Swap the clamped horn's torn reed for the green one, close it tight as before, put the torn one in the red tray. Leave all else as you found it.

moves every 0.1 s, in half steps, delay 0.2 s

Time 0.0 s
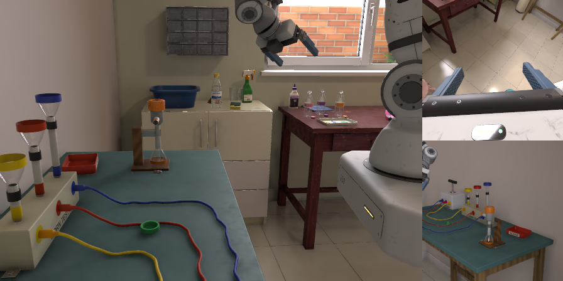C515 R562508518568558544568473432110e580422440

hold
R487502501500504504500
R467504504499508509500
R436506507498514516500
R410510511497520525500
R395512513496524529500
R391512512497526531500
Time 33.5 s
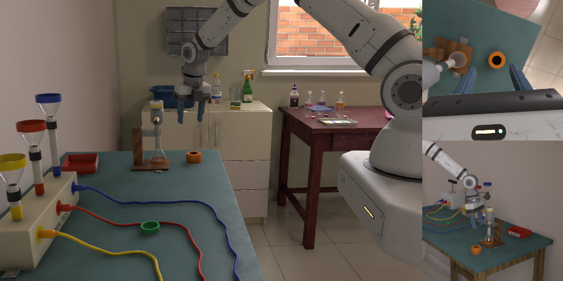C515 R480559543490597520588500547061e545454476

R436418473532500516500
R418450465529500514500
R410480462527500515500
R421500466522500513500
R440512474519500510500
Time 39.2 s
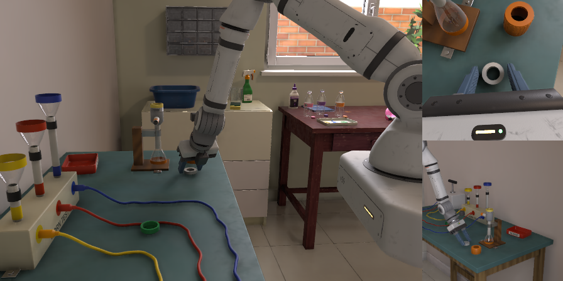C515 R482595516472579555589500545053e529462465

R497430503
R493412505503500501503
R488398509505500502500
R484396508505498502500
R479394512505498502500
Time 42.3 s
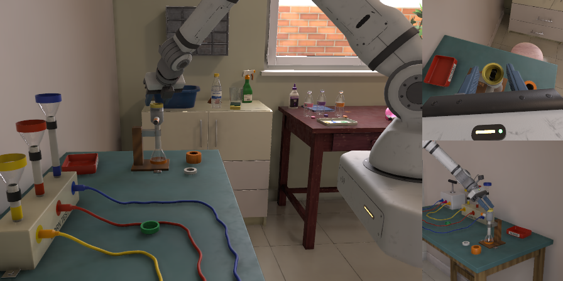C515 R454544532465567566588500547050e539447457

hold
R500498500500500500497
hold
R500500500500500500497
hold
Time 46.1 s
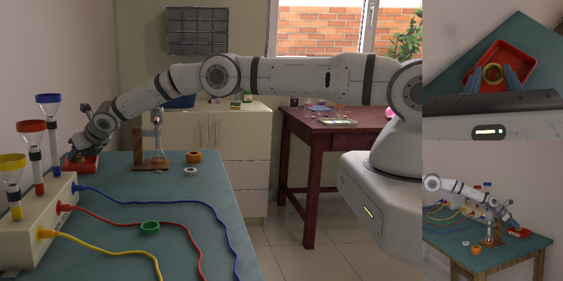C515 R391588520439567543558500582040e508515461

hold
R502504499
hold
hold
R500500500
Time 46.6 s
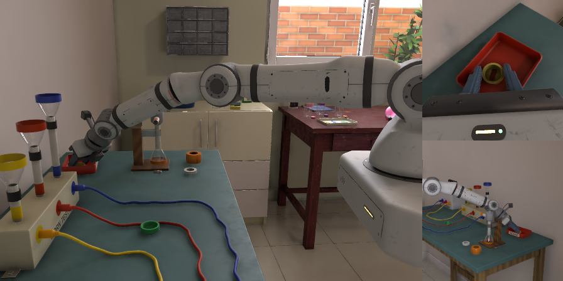C515 R392593520439567543558500582040e508521461

hold
hold
R500500500500500500511
hold
hold
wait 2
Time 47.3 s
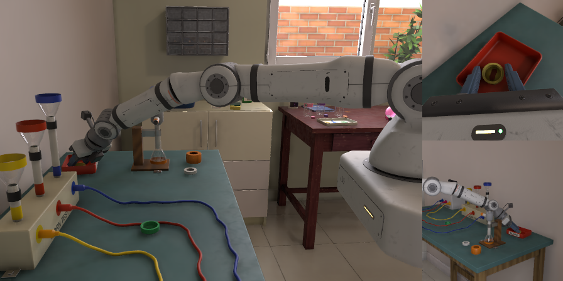C515 R392593520439567543558500582049e508521461

hold
R500488500
R500468500
R507446491
R520434475
R538442449499498498503
R555468425496496495500
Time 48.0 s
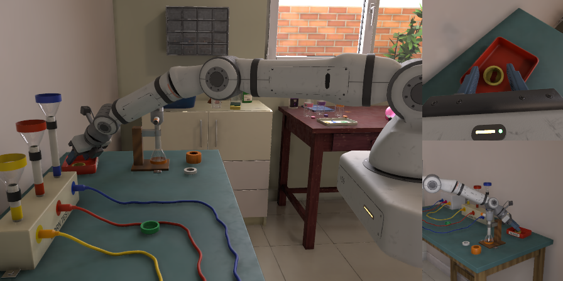C515 R392588520439567543558500582051e508514461

R567492412495496493505
R570502409495496493500
R570504409496496495500
R572504408496496495500
R572504408498496494505
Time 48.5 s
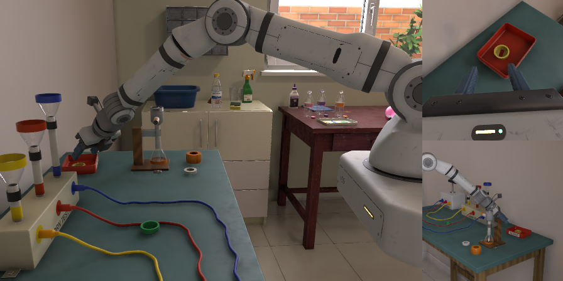C515 R404580503440569540556500583056e511484454

R572504408498496494500
R570506409498496494500
R570504410496496495500
R570504410496496495500
R570504409498496494500
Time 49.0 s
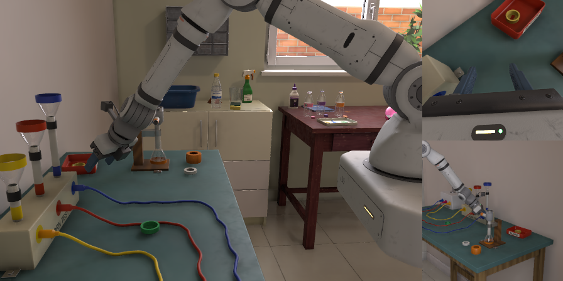C515 R422581480441572536552500585061e516467444

R568506409498496494500
R566504410498496494500
R569504411496496495500
R569504411496496495500
R568506409496496495500
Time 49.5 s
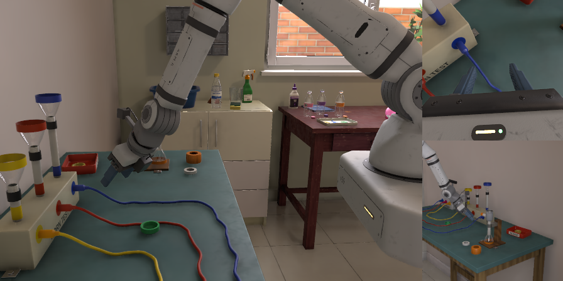C515 R439581458443575533549500587061e521457433

R566506410498494494500
R566508410497494493500
R564512415498496494500
R555520427496498495500
R539530451
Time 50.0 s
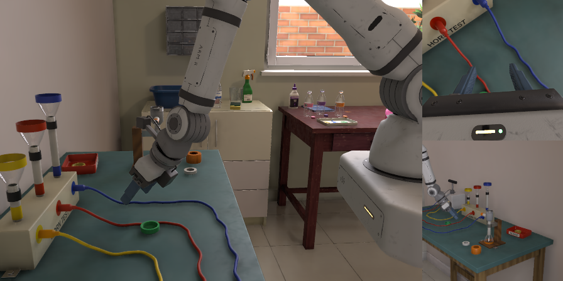C515 R457583436445578528545500589061e526450420

R520528475
R507518491
hold
hold
hold
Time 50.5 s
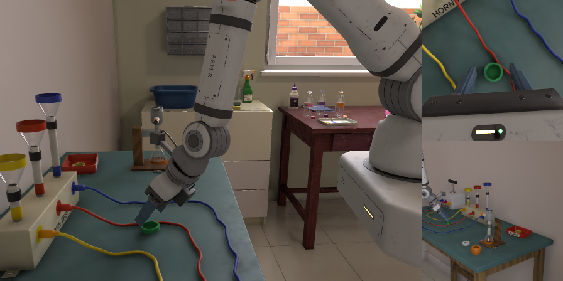C515 R465588425446580527544500590061e525452413

hold
R494510502
R491522505500500500497
R491530505
R497528503
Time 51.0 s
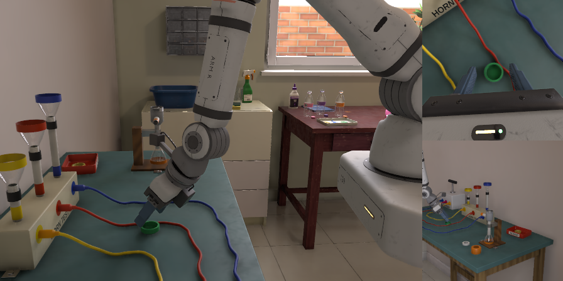C515 R465590425446580526544500590061e525452413

R500516500500500500497
R500506500
R498500501501498502497
hold
R500500500500500500497
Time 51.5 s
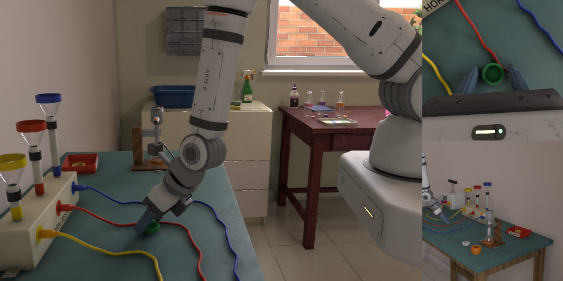C515 R464594425446580526544500590052e521457413

hold
R502498499500500500497
hold
R500500500500500500497
hold
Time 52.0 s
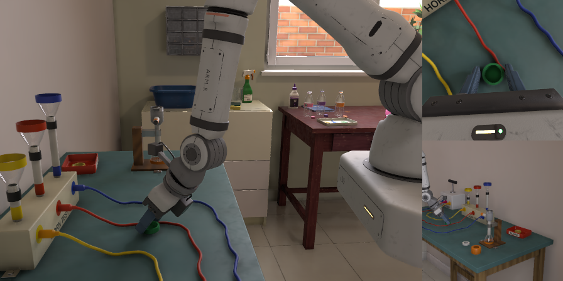C515 R464594425446580526544500590046e521457413

R500500500500500500497
hold
R500498500500500500497
hold
hold
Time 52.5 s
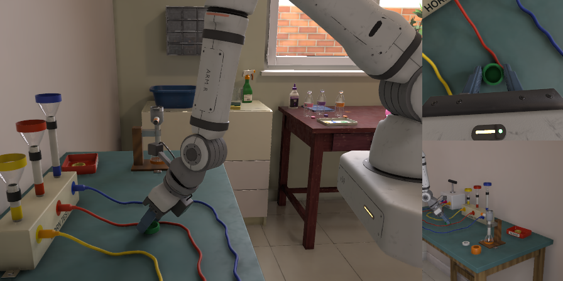C515 R464594425446580526544500590039e521457413

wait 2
R500480500500502500500
R501456504
R500428517500504500500
R500416539500504500500
R497412559500512500500
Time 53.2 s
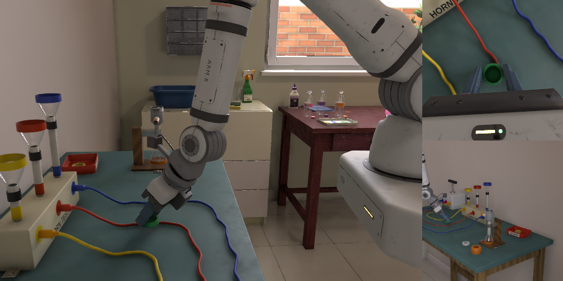C515 R464589426446580527545500589039e523454413

R498416574500518500500
R497420581500522500500
R496422585500522500500
R496424589500522500500
R496426589502520499500
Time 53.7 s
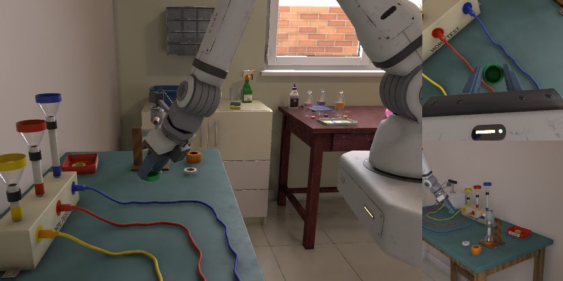C515 R463570440449580532554500584039e537440421

R495430592502520499500
R496434594502520499500
R497442598500520500500
R497446602501520502500
R496456607501520502500
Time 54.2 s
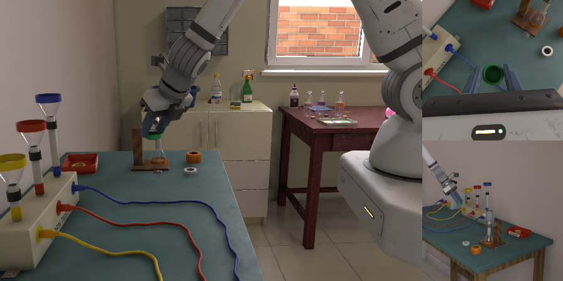C515 R462550465457580542570500572039e547433430

R495464609502518499500
R494476612502516499500
R495484614502514499500
R495492614500514500500
R495496614500516500500
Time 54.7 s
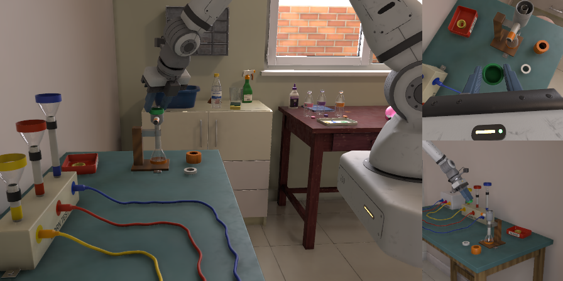C515 R460541492464580548580500560039e549433439

R496500611501516502500
R495502603503514501500
R498502582502512499500
R496500557502508499500
R498500529
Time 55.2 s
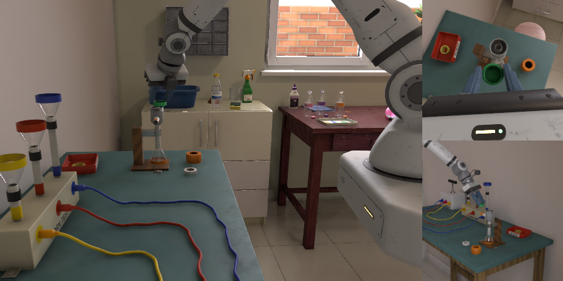C515 R458541519470580552587500550039e545440451

R500498511
hold
hold
hold
R493502516
